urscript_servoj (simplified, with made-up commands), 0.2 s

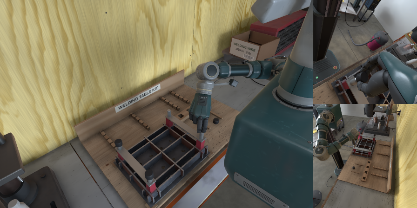R joints 43 65 -51 130 104 -78 -59, 304 -122 191, 0 1 -100, -44 90 1, 22, tips 16 27 124, 24 64 125, 6 64 125, -10 43 56, -22 42 51. Torso joints 796. Base. Camera 25 371 749, 58 -53 -62, -70 -71 -6
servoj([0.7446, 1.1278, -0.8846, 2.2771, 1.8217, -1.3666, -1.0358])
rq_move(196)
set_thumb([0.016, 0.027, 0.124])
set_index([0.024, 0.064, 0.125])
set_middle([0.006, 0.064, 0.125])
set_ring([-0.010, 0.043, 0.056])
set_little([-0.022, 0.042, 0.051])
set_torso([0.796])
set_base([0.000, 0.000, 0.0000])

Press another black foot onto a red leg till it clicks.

servoj([0.7257, 1.1225, -0.8975, 2.2520, 1.8081, -1.3618, -1.0608])
rq_move(240)
set_thumb([0.018, 0.060, 0.111])
set_index([0.022, 0.047, 0.119])
set_middle([0.005, 0.047, 0.117])
set_little([-0.021, 0.042, 0.051])
set_base([0.000, 0.000, -0.0001])
